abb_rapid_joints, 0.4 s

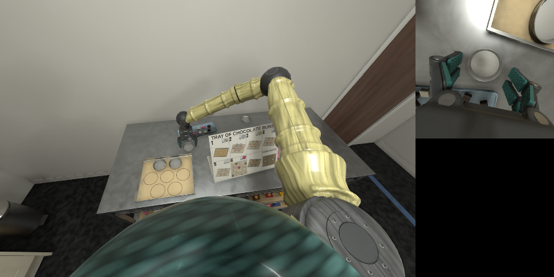R joints 94 31 57 99 89 59 -101, 726 -101 856, 0 0 -100, 21 98 0, 93. Torso joints 776. Base. Head -20 50. Camera 122 -27 1620, 60 -22 -77, -34 -94 0
MoveAbsJ [93.9,31.2,57.1,98.5,89.0,58.9,-101.1], vmax, fine, tool0;
g_MoveTo 92.7;
Set_torso [776.4];
Set_base [0.0,0.0,0.0];
Set_head [-20.0,50.0];

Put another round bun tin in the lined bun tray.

MoveAbsJ [91.9,30.2,56.2,96.8,87.6,57.1,-100.8], vmax, fine, tool0;
g_MoveTo 94.3;
Set_head [-19.9,49.9];
